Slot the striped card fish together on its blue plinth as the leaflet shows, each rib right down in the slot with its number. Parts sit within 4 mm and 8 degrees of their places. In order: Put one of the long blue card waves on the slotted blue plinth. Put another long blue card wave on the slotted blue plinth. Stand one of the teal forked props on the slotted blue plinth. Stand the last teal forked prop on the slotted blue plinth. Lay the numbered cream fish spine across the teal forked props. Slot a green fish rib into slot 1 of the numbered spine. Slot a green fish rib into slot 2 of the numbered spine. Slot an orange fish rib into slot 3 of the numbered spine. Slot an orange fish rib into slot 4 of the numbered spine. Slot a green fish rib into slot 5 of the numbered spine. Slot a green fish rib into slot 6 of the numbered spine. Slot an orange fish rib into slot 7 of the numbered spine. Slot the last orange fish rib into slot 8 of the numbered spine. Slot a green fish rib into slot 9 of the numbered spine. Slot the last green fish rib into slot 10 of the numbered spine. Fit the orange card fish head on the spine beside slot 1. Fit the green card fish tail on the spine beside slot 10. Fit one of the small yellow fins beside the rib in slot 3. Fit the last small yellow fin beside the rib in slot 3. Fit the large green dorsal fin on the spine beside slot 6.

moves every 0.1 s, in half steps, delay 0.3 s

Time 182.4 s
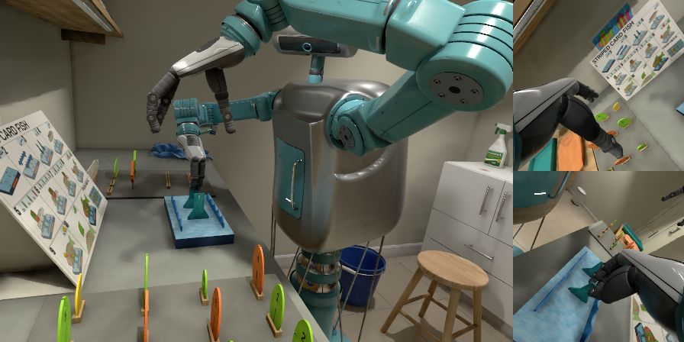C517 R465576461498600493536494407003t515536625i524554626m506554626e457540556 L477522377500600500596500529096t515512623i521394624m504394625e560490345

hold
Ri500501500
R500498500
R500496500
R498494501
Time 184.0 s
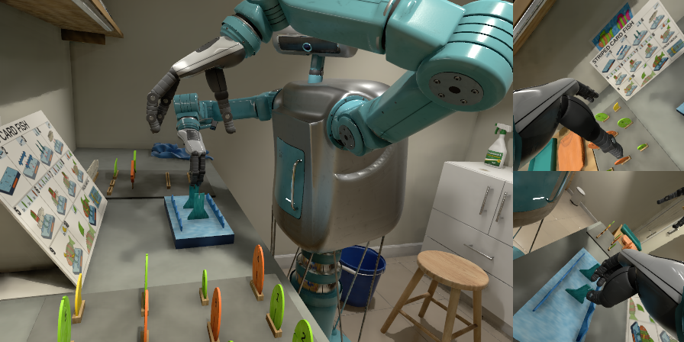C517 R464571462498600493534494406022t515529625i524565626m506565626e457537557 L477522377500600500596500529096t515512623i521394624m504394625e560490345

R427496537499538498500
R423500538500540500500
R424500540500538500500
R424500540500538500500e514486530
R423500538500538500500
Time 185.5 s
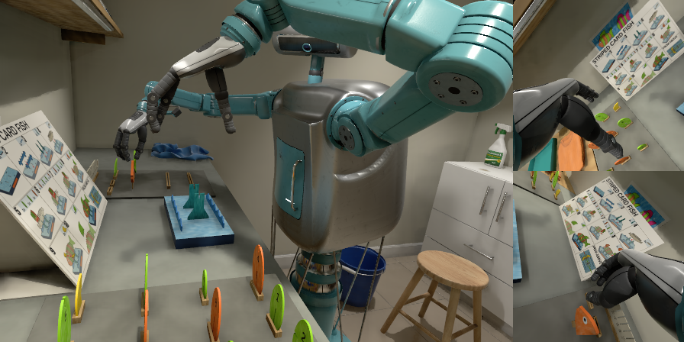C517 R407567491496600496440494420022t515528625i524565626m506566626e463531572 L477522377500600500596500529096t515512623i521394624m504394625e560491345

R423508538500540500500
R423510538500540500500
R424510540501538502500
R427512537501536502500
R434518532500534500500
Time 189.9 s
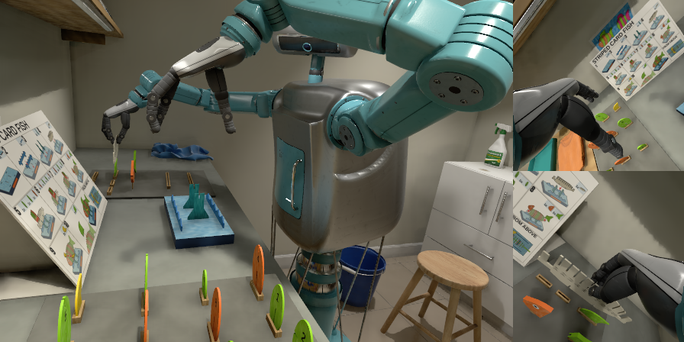C517 R395558511494600498406493467000t515538624i524553626m506553625e466527576 L477522377500600500596500529096t515512623i521394624m504394625e560490345

R516490500
hold
hold
hold
hold
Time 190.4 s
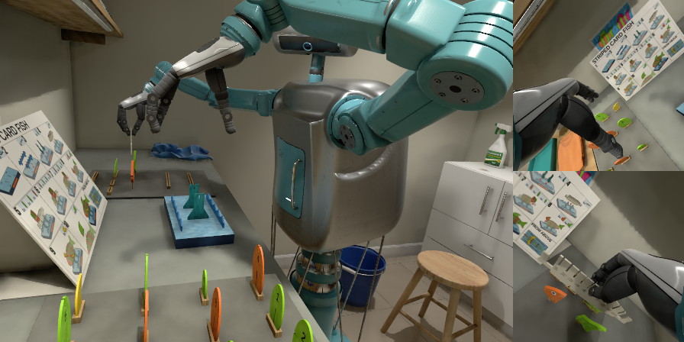C517 R403553511495600498406494466000t515538624i524553626m506553625e469524579 L477522377500600500596500529096t515512623i521394624m504394625e561490345

B498503500
B495509500
B490518500
R503498498 B484527500
B478535499
B474542499
B471548499
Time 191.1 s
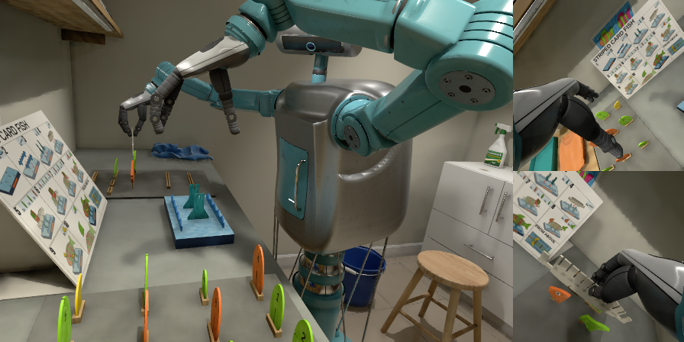C517 R407553507495600498406495466000t515538624i524553626m506553625e474524574 L481522373500600500596500529096t515512623i521394624m504394625e566490339

B469553500
B467556500
B466557499
B466557499
B468555499
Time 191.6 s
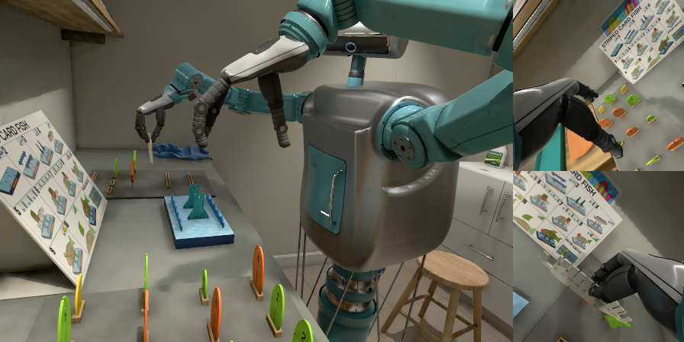C517 R426553490495600498406494466000t515538624i524553626m506553625e492524558 L500522356500600500596500528096t515512623i521394624m504394625e584490323

B470551500
B472546500
B476540499
B480533499
B485525500
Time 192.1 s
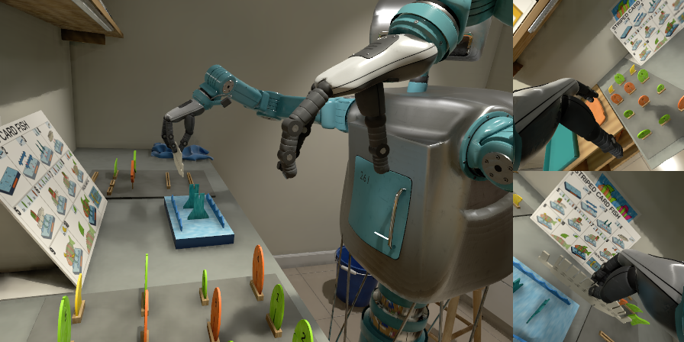C517 R455553464495600498406494466000t515538624i524553626m506553625e523524530 L528522330500600501596500528096t515512623i521394624m504394625e614490295

B490516500
B496507500
hold
hold
hold
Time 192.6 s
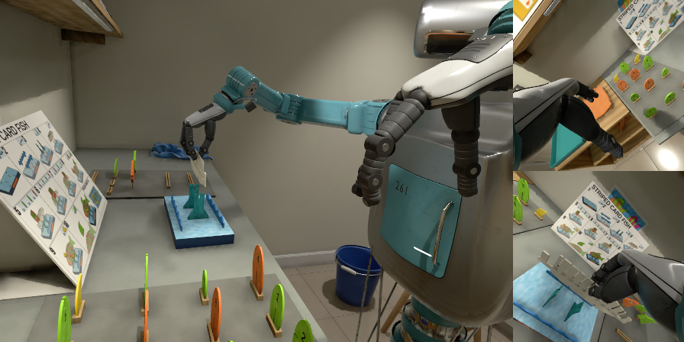C517 R467553453495600498406494466000t515538624i524553626m506553625e533524521 L541522318500600501596500528096t515512623i521394624m504394625e624490285

hold
hold
hold
R502504496
R505510493500498500500
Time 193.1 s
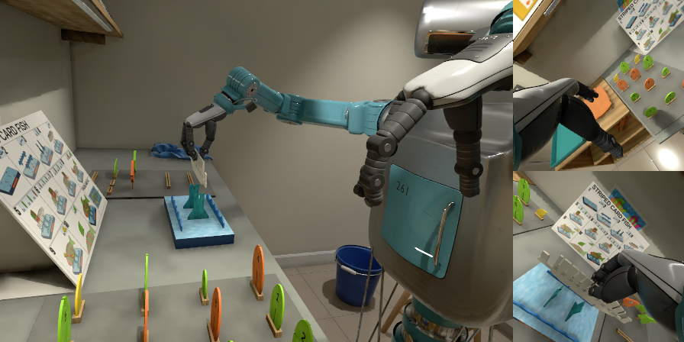C517 R467553453495600498406494466000t515538624i524553626m506553625e533524521 L540522319500600500596500528096t515512623i521394624m504394625e623490286

R505522493
R503528498
R502526499
R500518497
hold
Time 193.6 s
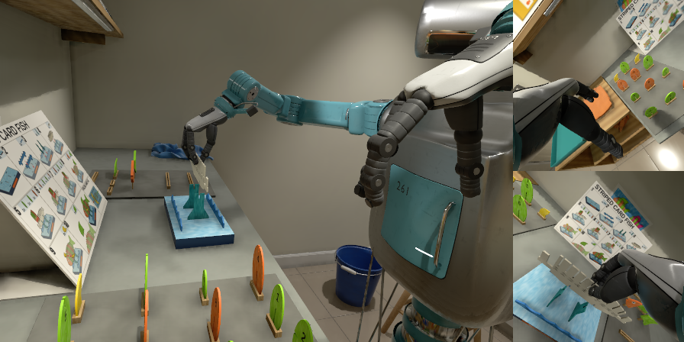C517 R468557452495600498406495465000t515538624i524553626m506553625e533525521 L540522319500600500596500528096t515512623i521394624m504394625e623490286

R500502500
hold
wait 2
R500504500498500504500
R498508501495498504500
R500512503
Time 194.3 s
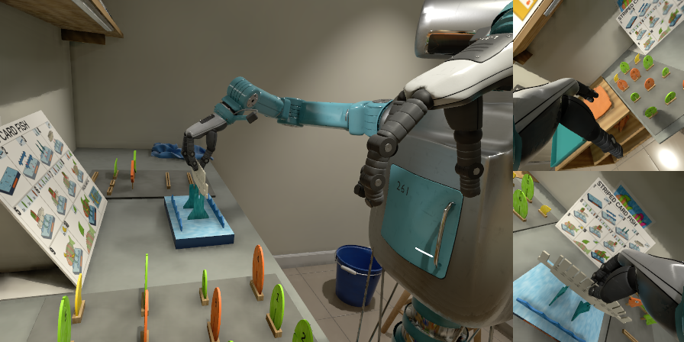C517 R468559452495600498406494466000t515538624i524553626m506553625e533526521 L540522319500600500596500528096t515512623i521394624m504394625e623490286

R500514503498500501500
R500512500
R500510500498500501500
hold
Rt499504499m500499500
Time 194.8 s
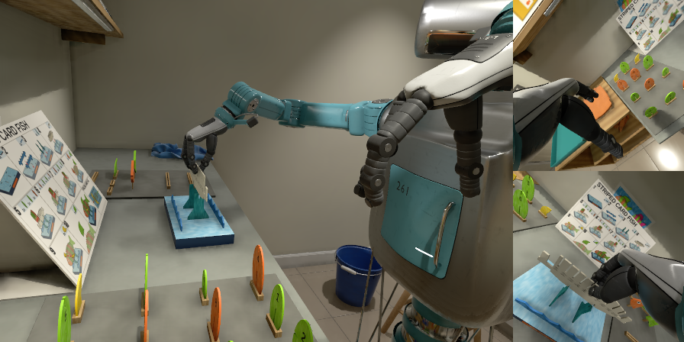C517 R467562452493600496407492465000t515538624i524553626m506553625e535528522 L540522319500600500596500528096t515512623i521394624m504394625e623490286

hold
hold
hold
R500500497
R501500494
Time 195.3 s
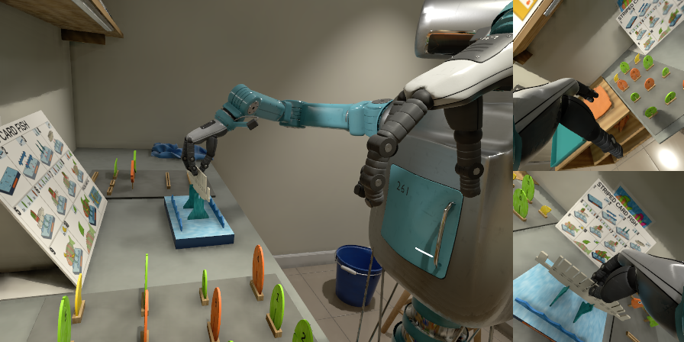C517 R467563452492600495407491465000t514539624i524553626m506554626e535528523 L540522319500600500596500528096t515512623i521394624m504394625e623490286

hold
R502502499
hold
R503502500
Rt501504499m500497499
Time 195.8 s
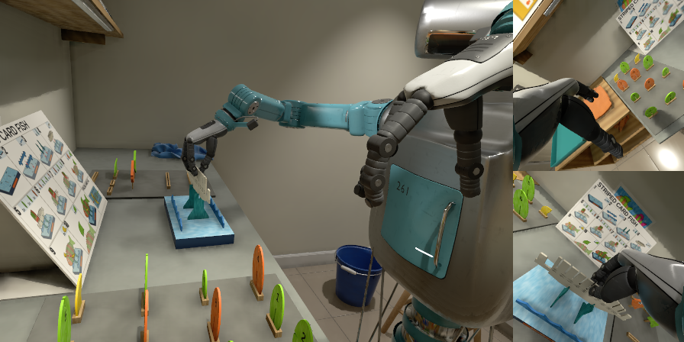C517 R468563451492600495407491465000t514539624i524553626m506554626e535528522 L540522319500600500596500528096t515512623i521394624m504394625e623490286

R501502502
R501502502
hold
hold
hold
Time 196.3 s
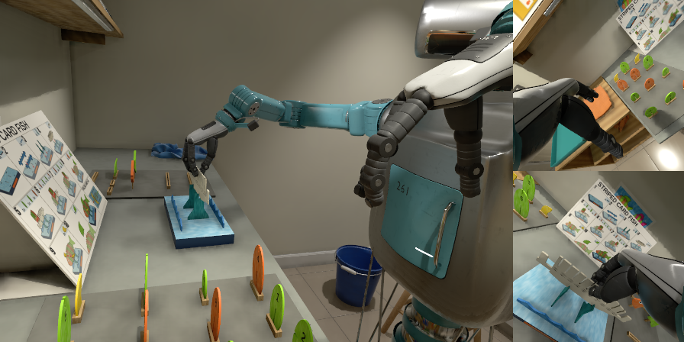C517 R468563452492600495407491465000t515538624i524553626m506553626e535528523 L540522319500600500596500528096t515512623i521394624m504394625e623490286

R500502500
R499502498
R497504500
R498506501
hold
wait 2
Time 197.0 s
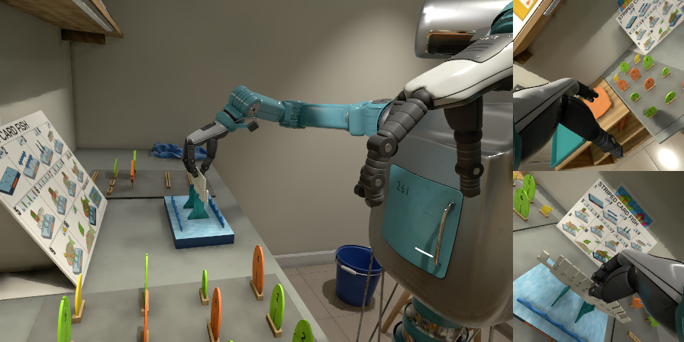C517 R468564452492600495407491465000t515538624i524553626m507553626e535528523 L540522319500600500596500528096t515512623i521394624m504394625e623490286

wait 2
R504500502500502510500
R508500501499502518500
R507500502
R502500503499500506500
hold
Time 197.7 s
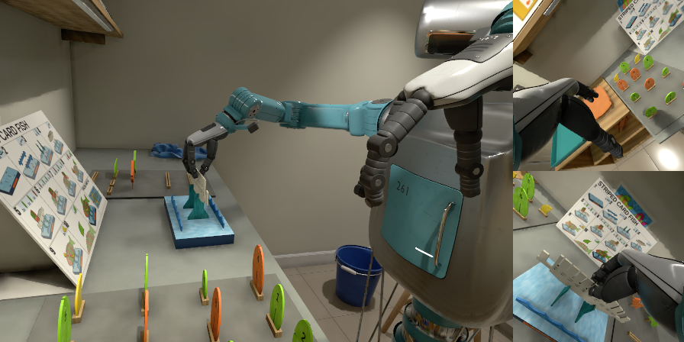C517 R468564452488599495407487466000t515538624i524553626m507553626e537529524 L540522319500600500596500528096t515512623i521394624m504394625e623490286

hold
R498500501
hold
R498500501500500497500
R499502498502500496500
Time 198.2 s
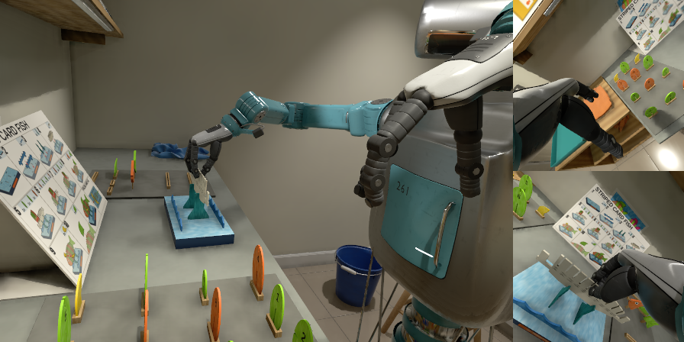C517 R468564452483598495408483466000t515538624i524553626m507553626e538529525 L540522319500600500596500528096t515512623i521394624m504394625e623490286

R498502497502500496500
R498504497503500495500
R496502498502500493500
R497502500502500493500
R497502500502500496500
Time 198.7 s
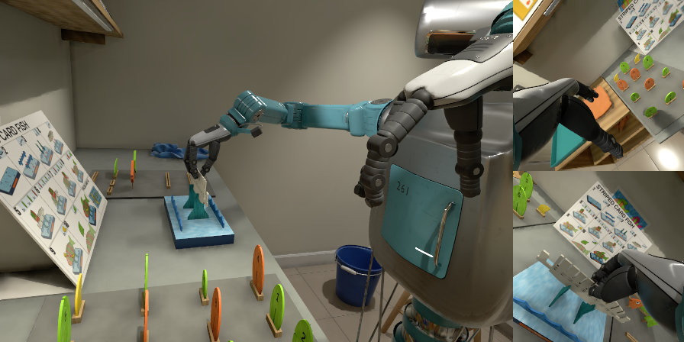C517 R468565452487599496407486466000t515538624i524553626m507553626e536529524 L540522319500600500596500528096t515512623i521394624m504394625e623490286

hold
hold
hold
hold
R500504500
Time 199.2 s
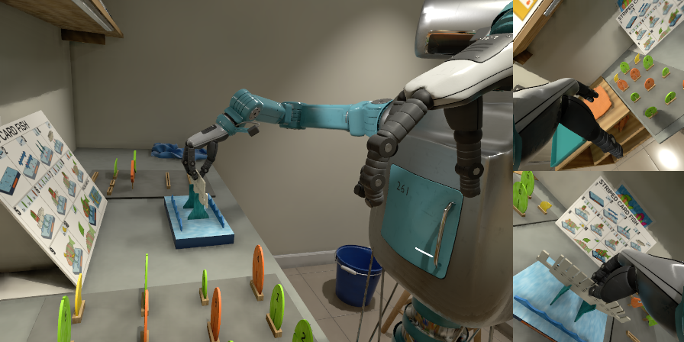C517 R468565452490599497407490465000t515538624i524553626m507553626e535529523 L540522319500600500596500528096t515512623i521394624m504394625e623490286

R500506500
R500508500
R500506500500502503500
R500504500
R501502502500500500500
hold
R500500500t502504499
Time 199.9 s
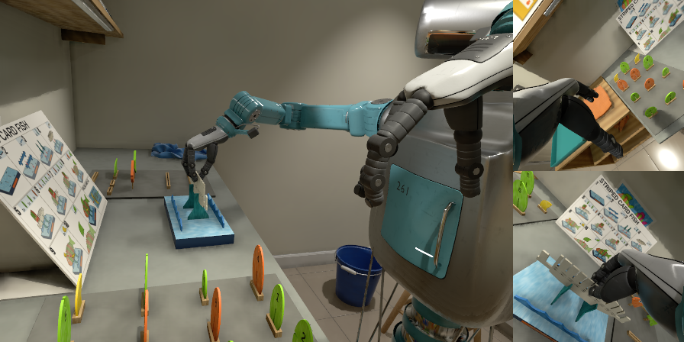C517 R468567452489599497407489466000t515538624i524553626m507553626e536530523 L540522319500600500596500528096t515512623i521394624m504394625e623490286

hold
hold
Rt501504499
Rt500501500i500499500m500499500
Rt500499500i500501500m500501500
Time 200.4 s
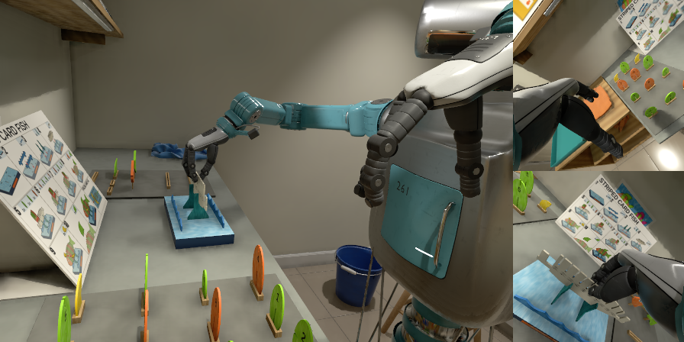C517 R468567452489599497407489466000t516538624i524553626m507553626e536530523 L540522319500600500596500528096t515512623i521394624m504394625e623490286

Rt500499500i500501500m500502500
Rt500498500i500502500m500502500
Rt500497500i500503500m500503500
Rt500495500i500507500m500506500
Rt500498500i500505500
hold
Rm500501500
